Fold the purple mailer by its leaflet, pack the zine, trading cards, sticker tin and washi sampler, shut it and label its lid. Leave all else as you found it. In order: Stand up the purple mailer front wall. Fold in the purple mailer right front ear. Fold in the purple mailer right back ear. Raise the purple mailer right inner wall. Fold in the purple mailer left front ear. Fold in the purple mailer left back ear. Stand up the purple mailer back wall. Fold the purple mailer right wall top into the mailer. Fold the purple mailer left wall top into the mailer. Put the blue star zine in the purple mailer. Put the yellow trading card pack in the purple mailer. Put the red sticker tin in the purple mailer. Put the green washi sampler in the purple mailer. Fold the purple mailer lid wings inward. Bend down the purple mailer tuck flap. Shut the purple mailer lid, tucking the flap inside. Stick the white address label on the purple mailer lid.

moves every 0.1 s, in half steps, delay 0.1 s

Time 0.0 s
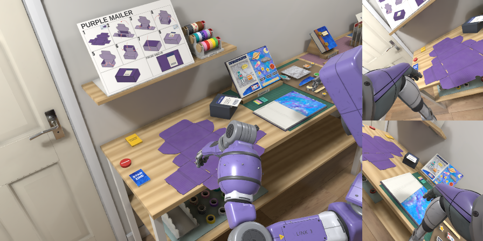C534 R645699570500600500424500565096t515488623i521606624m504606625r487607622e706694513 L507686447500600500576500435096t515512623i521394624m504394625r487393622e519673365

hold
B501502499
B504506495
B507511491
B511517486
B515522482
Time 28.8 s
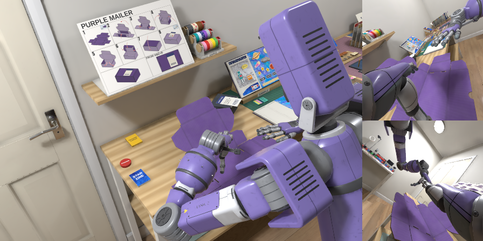C534 R569716500434574488431433472029t555604574i527642599m505654601r483645598e669693467 L518706482505599515470515406096t515536606i521370607m504370608r488369604e471684391

R580560490497522488500e504536395
R587558487496524484500e505522399
R590556484495524481500e506512405
R590552482495522481500e503504415
R581544481495518481500e503498430
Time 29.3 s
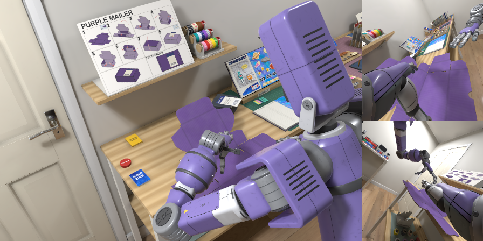C534 R592731496442581498419442490029t555604574i527642599m505654601r483645598e670702440 L518706482505599515470515406096t515536606i521370607m504370608r488369604e471684391

R567534480493516483500e503494443
R551526482495512487500e503494458
R531514490497506493500e501496476
R516506496499502496500
hold
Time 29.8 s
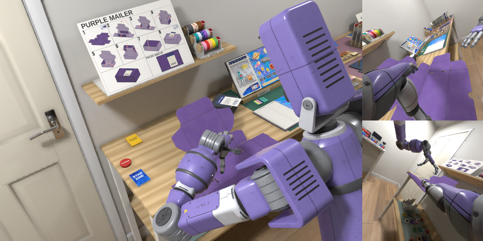C534 R606738492451587501413451502029t555604574i527642599m505654601r483645598e670701426 L518706482504599515471515406096t515536606i521370607m504370608r488369604e471684391

hold
R488542468501502504500 L491514516498522507500
R471580438501502508500 L482528531499544513500
R442584428500502511500 L477534539498554518500
R417560442501502508500 L477534539498554518500
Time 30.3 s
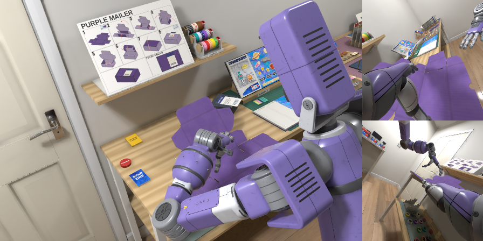C534 R603749484448585501415448502029t555604574i527642599m505654601r483645598e667703419 L515710486501599513451512414096t515536606i521370607m504369608r488369604e470682394

R394538454 L477536539498554518500
R380522461501500502500 L478542537498552518500
R375514467e464522501 L484570526499540513500
R383508471501500502500e480516514 L491598514499524509500
R428494481e504504520 L498592505500510504500
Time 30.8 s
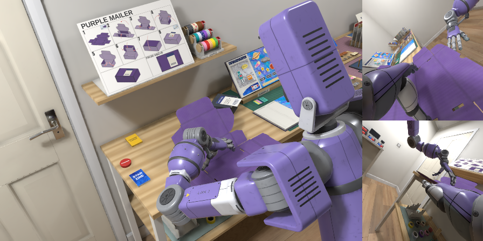C534 R573758473445584502416445503029t555604574i527642599m505654601r483645598e654710413 L510724495493599512419501442096t515536606i521370607m504369608r488369604e473681406

R471476492e516496513 L501566502
R499466498 L500532500
R504464499i500502497
R501462504499500498500i500501498
R498458507i500502497 Lm500502502
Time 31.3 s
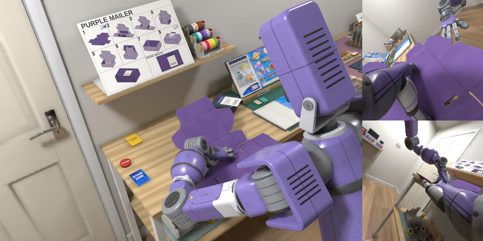C534 R567751471445584502416445503029t555604574i526642599m505654601r483643599e656709415 L510734495492599514417501444096t514537605i521370606m504368607r488369604e476686406

R495456510499500498500r499503497 Lt501499501i500501501
R493456516500500496500i500503497r499504496 Lt502499501
R489456521500500496500
R482460526501500497500i501503497m499500500r498506492 Lt502499502
R480464531500500496500i501502497r497506492 Li502502501m501503502
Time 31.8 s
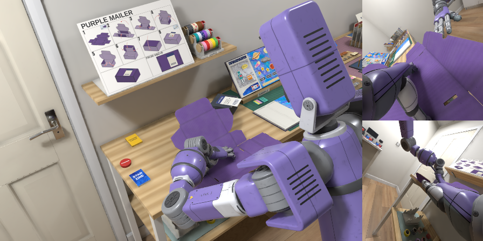C534 R566741474449586502414449503030t555604574i526644597m505654602r484641603e659709419 L510734496492599514417501444096t514537605i520369606m503369607r488369604e476686406

R478468537500500494500r497507491 Lt502499502
R477474539499500492500r496508490 Lt503499502m502503502
R476482542499500492500i500501498r496509488 Li502502502m502503503
R476492542501500491500i500501498r495508488e469518547 Lt502498502
R479500538501500491500i500501498r494506490 Lm503504503
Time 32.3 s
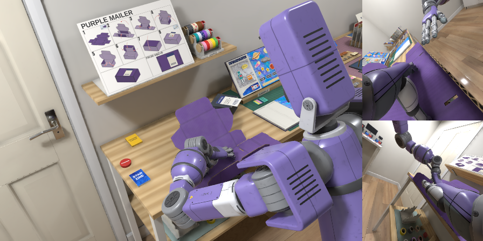C534 R561734483455589502411455502029t555604574i527642599m504653602r485644599e655712432 L510734496492599514418501443096t515537606i520370606m503368607r488369604e476686407

R481506533498502490500r495501497 Li502502502
R483510533498502490500r494504492 Lt502498502
R487512527497502488500r494503493 L499518496498502501500
R492514523499502486500r494500496
R494512517499502487500r494503493 Lt502498502m503505503
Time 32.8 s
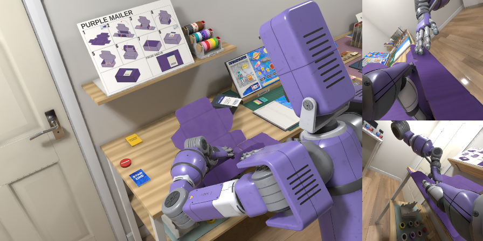C534 R557736490463593502407463503028t555604574i527641600m504653602r483647595e649715441 L510734496492599514417501444096t515537606i521370607m503369608r488369604e476686406

R496510512r494502493
R499508509498502494500r494502494
R500506504497502497500r495500498
R502500495497500503500r496499501
R508496486497502510500r497498503 Li502502501
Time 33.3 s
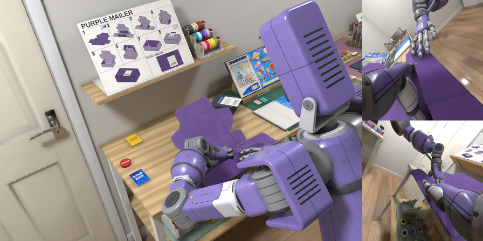C534 R557736492466594502406466502029t555604574i527641600m505654602r480650586e647715444 L510734496492599514417501444096t516537606i521370607m504369608r488369604e476686407

R513492478499502513500r498498505 Lt501497503m503506503
R518492469499502513500r498497505
R519494467500500511500r499497506
R518500465499500509500r500497505
R518508469498500507500r501496506e517490455
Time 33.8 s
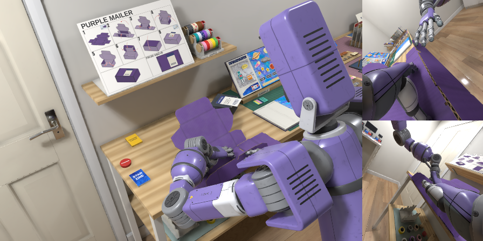C534 R560734484456590502410456502028t555604574i527641600m504653602r479650590e653713435 L510734496492599514418501443096t516537606i521370607m504369608r488369604e476686407

R519512473500500504500 Lm503506504
R539516478499500503500r501495507
R563516486r501495508 Li501502502
R578508508r500494508 Lt500496504
R583498530498500494500r500494508 Lm504507504
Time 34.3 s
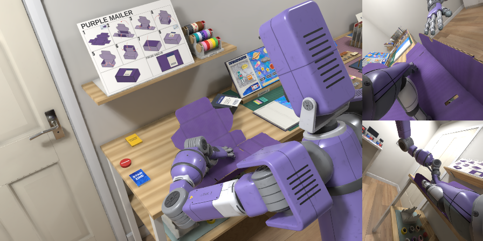C534 R571736478451587502413451502028t555604574i527641600m504653602r481647594e661708425 L510734496492599514418501443096t516537606i521370607m504369608r488369604e476686407

R581490543497500493500r501498502e538472515
R574488542500500494500r501500500
R549492526 L500518494
R516498509499500498500r500501499
R501500502
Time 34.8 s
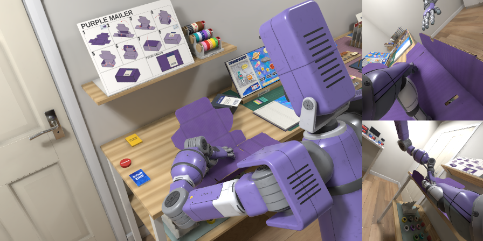C534 R588733487454589502411454502028t555604574i527641600m504653602r482644598e670701427 L510734496492599514418501443096t515537606i521370607m504369608r488369604e476685406

Lm503507504
Rt501500500i500500499
Rt514491503i499500499m500499500
Rt530464517i497495503m500497502r501498502
Rt522430533i496495503m500487506r503493504 Li501501501
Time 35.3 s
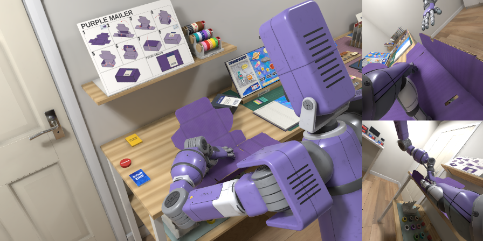C534 R588733487455589502411455503031t563599576i526639603m504652603r482645598e670701427 L510734496492599514418502443096t515537606i521370607m504369608r488369604e476685406

Rt488404538i496492504m500482505r504492504
Rt443400519i497494502m500483502r504492503 Lm502507503
Rt440429501
Rt459462490r501495502 Li500502500
Rt482484491
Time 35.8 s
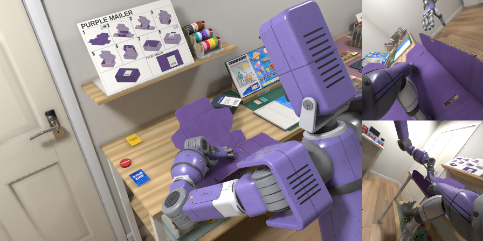C534 R588733487455589502411455503096t528473613i521630607m504631608r487634603e670701427 L510734496492599514418501443096t515537606i521370607m504370608r488369604e476685406

Lm502507504
R499500503500500496500t496498496 Lt501495503i501501501
R498496512502494482500
R495492521502488467500
R496488527503484458500
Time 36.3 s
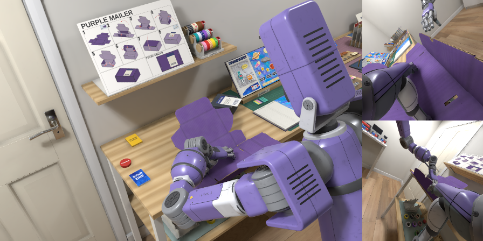C534 R588733488463593501407463500096t515464606i521630607m504631608r487631604e671700430 L510734496492599514417502444096t515537605i521371607m504370608r488369604e476686406

R496488527502484456500
R496488527502486456500 Lt501496503i501500501
R495490526502486456500
R495490526504486455500e473478605
R494490528504486460500e461486593 Li501501501
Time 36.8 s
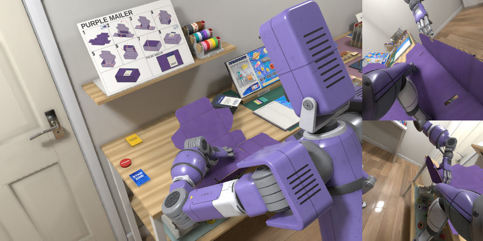C534 R589730495503600502401503486096t515464606i521630607m504631608r487631604e673693459 L510734496492599514417502444096t515537605i521370607m504370608r488369604e476686406

R483484539501492476500e453498572 Lm503506505
R468480549501500491500 Lt501497503
R455484544500504500500
R444488539500506500500
R435486549500508500500r499501499
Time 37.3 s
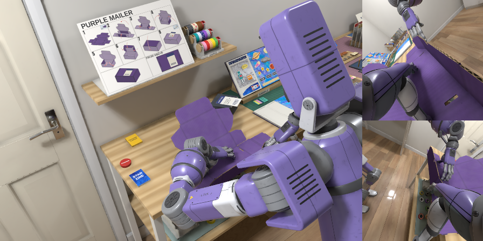C534 R582726505518598503403518483096t515464606i521630607m504631608r488630605e660693477 L510734496492599515417502444096t515537605i521370607m504370609r488369604e476686406

R429484556501508502500
R432486524501508502500 Lm502506503
R441492480501510502500 Lm502506503
R455498451501510502500 Li501500500
R468506440500510500500i501502499
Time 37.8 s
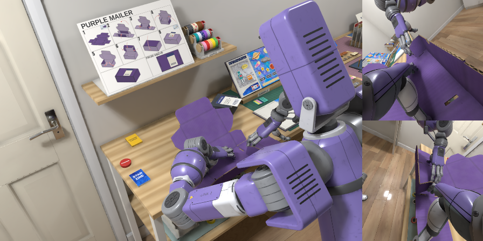C534 R566723509518598502402518492096t515464606i520628607m504630608r487631604e644697485 L510734496492599515417502444096t515537605i521371607m504370608r488369604e476686406

R483514436500510500500
R495516450500508500500
R511504513498498501500
R526488582498488501500i502501500e502476527 Lm502505503
R541486611489494500500
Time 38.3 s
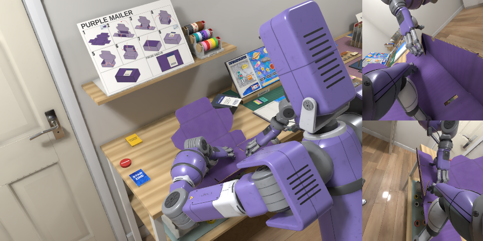C534 R565725503518598501402518495096t515464606i521631606m504630608r487631604e644700482 L510734496492599515417502444096t515537605i521370607m504370608r488369604e476686406

R550494605478506498500i500499500
R539502594467520498500i499499500
R522504590458530497500
R506506592458532497500
R495508597462530496500 Li500501500
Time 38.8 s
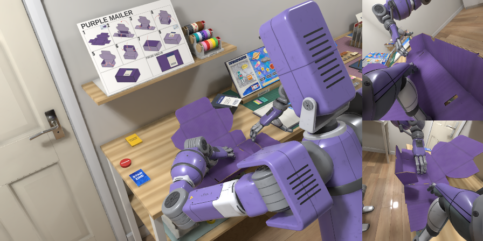C534 R574724527517594472402518504096t515464606i521630607m504630608r487631604e640693491 L510734496492599515417502444096t515537605i521370607m504370608r488369604e476686406

R474510592477518496500 Lm503505503
R454508591493508498500
R433508571
R411508537
R423510500
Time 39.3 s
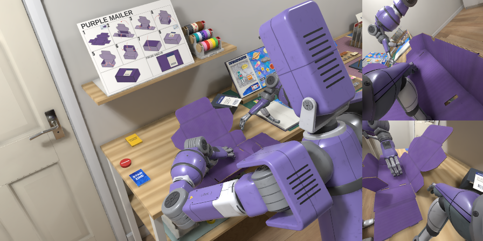C534 R563725548513589456403520512096t515464606i521630606m504630608r487631604e616680503 L510734496492599514417502444096t515537605i521370607m504370608r488369604e476686406

R471512470501500497500
R518514452497502499500 Li500500501
R539514446496502501500
R537508447498502501500
R529496452502504499500i500500501
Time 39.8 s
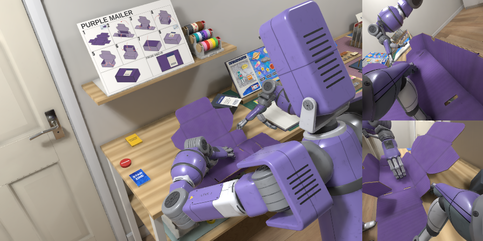C534 R561728538513589456403521513096t515464606i521630606m504630608r487631604e617686500 L510734496492599514417502444096t515537605i521370607m504370608r488369604e476686406

R519486450509508496500i501499501
R513480439517514493500
R500476429520516492500
R481472430522516489500i501499501
R459472434521518488500
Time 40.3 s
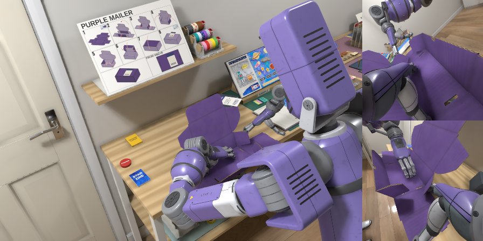C534 R564723523513593466406523526096t515464606i521630607m504630608r487631604e634695491 L510734496492599514417502444096t515537605i521370607m504370608r488369604e476686406

R442476441519522482500
R430484448514526480500 Li501501500
R421492458509530479500
R426502469503534481500i502501499 Lm503504503
R441508480499536487500i502502499 Lm503504504
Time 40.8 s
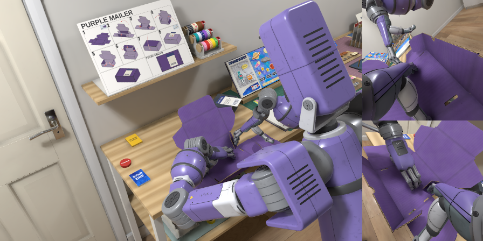C534 R549719510523594475421533551096t515464606i520628608m504630608r487631604e624698491 L510734496492599514417502444096t515537605i521370607m504370608r488369604e476686406

R454512488495536493500e456496502 Lt502496503i500501501
R460514490494538496500i501502499e465492503
R481508497497520499500e486494503
R527494509502482506500
R571486528505452513500i500501499 Lm502505503
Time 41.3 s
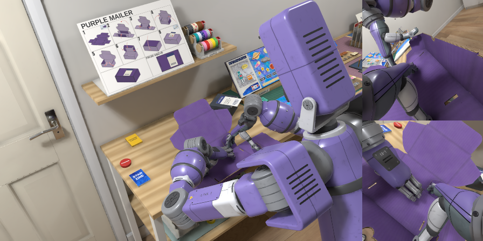C534 R540721506520592467437538568096t515464606i522630607m504630608r487631604e611697491 L510734496492599515417502444096t515537605i521370607m504369609r488369604e476686406

R593488545501444519500 Lt501497503
R600498553499446524500
R604508552498448529500i499499500
R604512541504450531500 Lt501497503
R601514523511452532500
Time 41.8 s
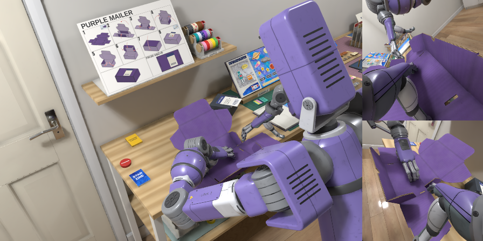C534 R564720518514596478407520530096t515464606i522630607m504630608r487631604e639693491 L510734496492599515417502444096t515537605i521370607m504370609r488369604e476686406

R581512509513460527500 Lm502504503
R539506502508480514500 Lm502504502
R507502502
hold
hold
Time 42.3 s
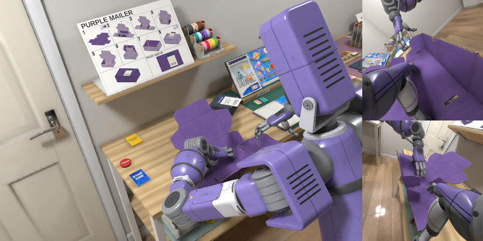C534 R577721520502599486400503509096t515464606i521630607m504630608r487631604e657690484 L510734496492599514417502444096t515537605i521370607m504370608r488369604e476686406

hold
R531510492505492519500e540504461
R564518483512484541500e574506421
R581522481515480548500e572512403
R579524482515482548500e547524400
R568540471512494547500 Lm503504503
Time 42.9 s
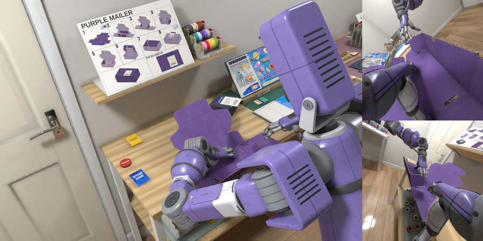C534 R587724517480598492402480499096t515464606i521630607m504631608r487631604e668691471 L510734496492599514417501444096t515537605i521370607m504370608r488369604e476686406

R556560457509508544500
R541582441506522543500 Lt502497503
R523596437505532539500
R500608455502534538500
R476608484504532537500
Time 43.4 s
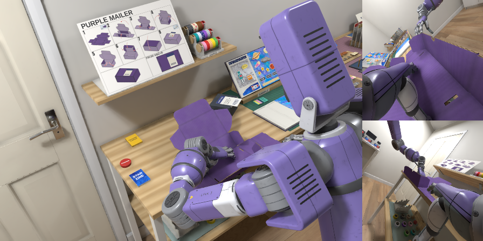C534 R598740506443582505418443504096t515464606i521630607m504631608r487631604e666705437 L510734496492599514417502444096t515537605i521370607m504370608r488369604e476686406

R449570535503522525500
R439524569502510510500
R457478560501500502500 Li500501501
R484448530499496498500
R494434513500492494500
